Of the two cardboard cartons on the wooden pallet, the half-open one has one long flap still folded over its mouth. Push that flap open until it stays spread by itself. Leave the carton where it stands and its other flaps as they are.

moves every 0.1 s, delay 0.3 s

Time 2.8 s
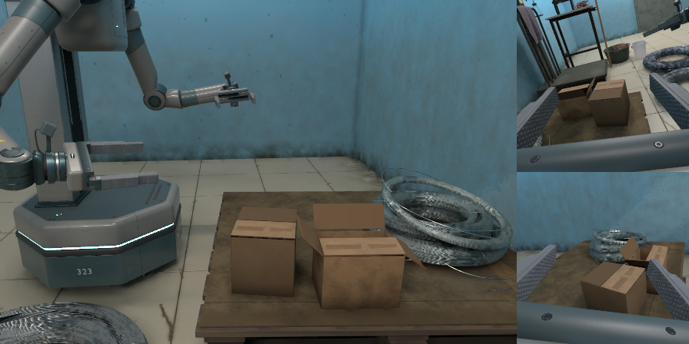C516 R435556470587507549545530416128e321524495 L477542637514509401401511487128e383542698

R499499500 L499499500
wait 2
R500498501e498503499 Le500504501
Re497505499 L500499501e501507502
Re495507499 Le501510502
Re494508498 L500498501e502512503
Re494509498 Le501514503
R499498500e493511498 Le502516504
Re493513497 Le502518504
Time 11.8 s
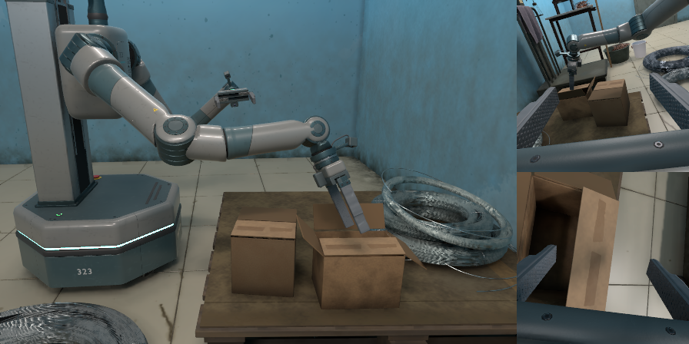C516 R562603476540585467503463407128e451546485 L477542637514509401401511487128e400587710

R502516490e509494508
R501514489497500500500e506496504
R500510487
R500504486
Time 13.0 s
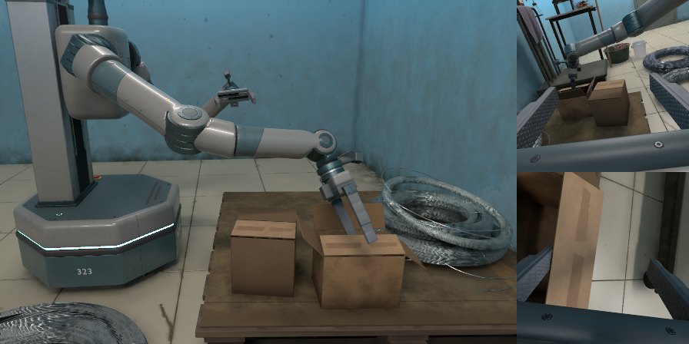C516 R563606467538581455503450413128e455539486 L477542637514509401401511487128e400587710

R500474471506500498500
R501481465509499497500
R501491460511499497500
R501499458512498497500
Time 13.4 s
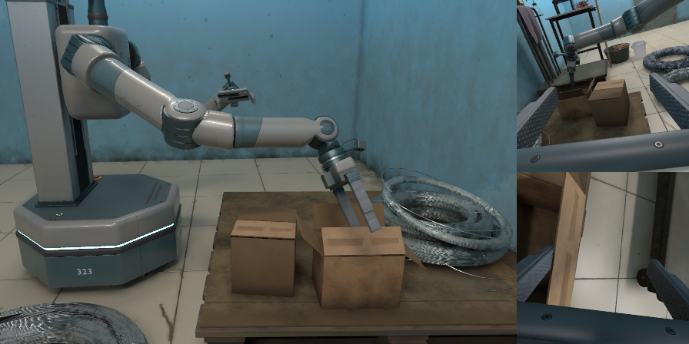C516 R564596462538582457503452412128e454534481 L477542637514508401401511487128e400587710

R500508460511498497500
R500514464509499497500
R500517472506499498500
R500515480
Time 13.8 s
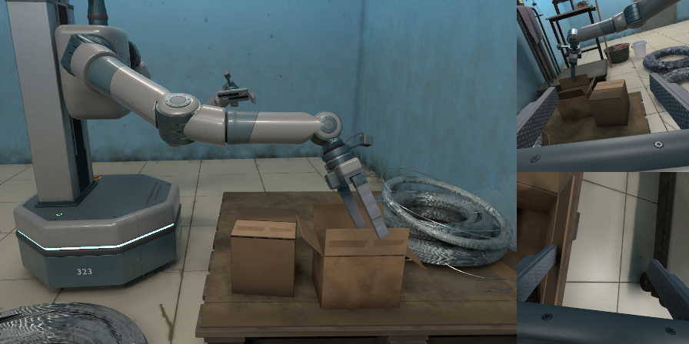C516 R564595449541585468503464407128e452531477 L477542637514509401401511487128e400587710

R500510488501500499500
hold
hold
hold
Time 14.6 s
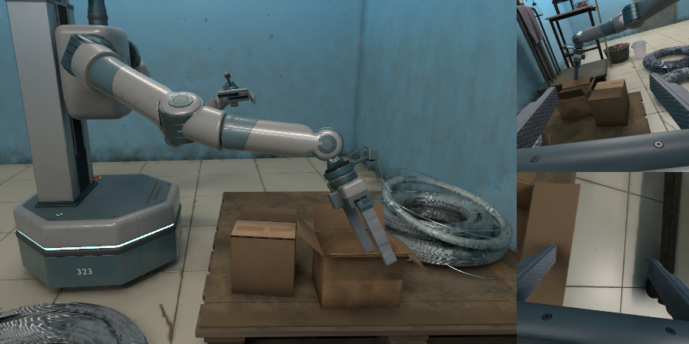C516 R564601440543586473503469405128e454531480 L477542637514509401401511487128e400587710

R477456511503500500500
R470446512505500500500
R467439513505500500500
R465438511506500500500
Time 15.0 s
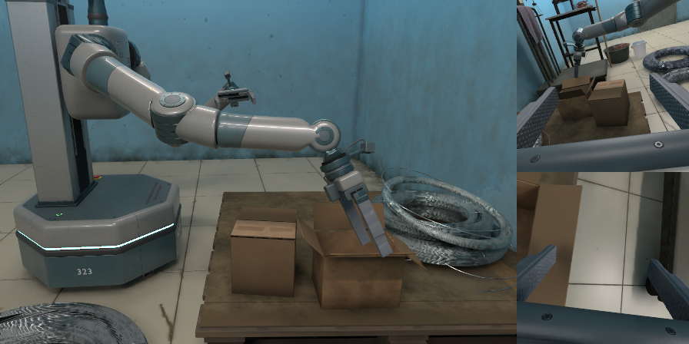C516 R561594442543587475503471404128e448530472 L477542637514509401401511487128e400587710

R467442509505499501500
R472452507505499501500
R479464505
R487478503
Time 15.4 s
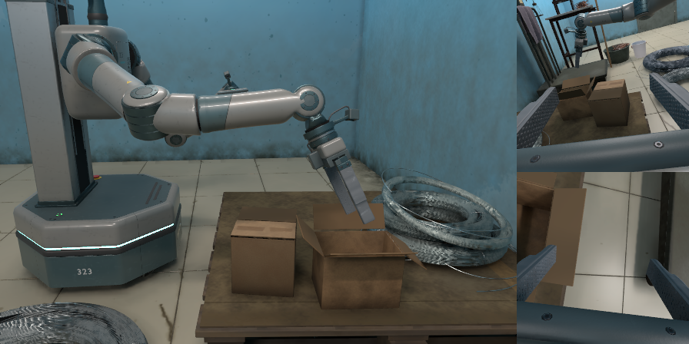C516 R551575446543588479503476403128e437524460 L477542637514508401401511487128e400587710

hold
hold
R499497501
hold
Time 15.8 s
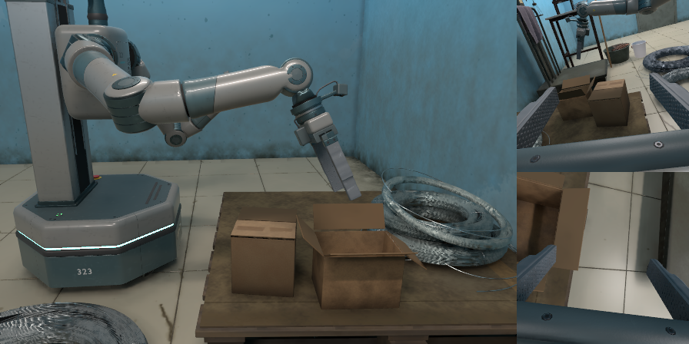C516 R545567447543589482504478402128e433521456 L477542637514509401401511487128e400587710

hold
hold
hold
hold
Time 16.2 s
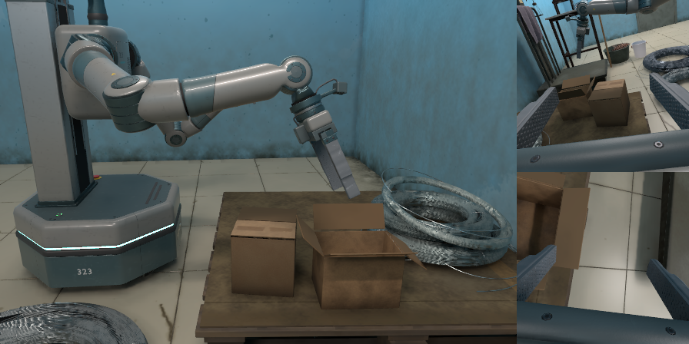C516 R545566447543589482504479402128e433520456 L477542637514509401401511487128e400587710

hold
hold
hold
hold
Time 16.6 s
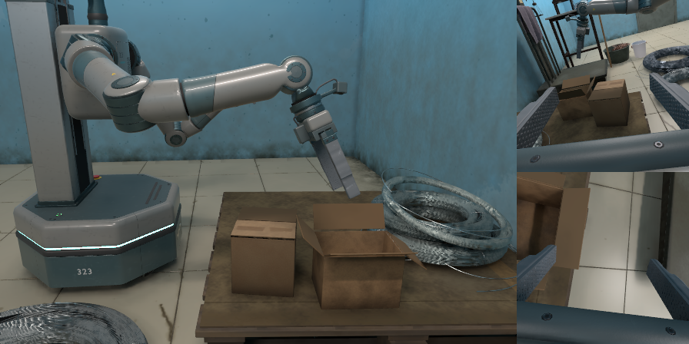C516 R545566447543589482504479402128e433520456 L477542637514509401401511487128e400587710

done
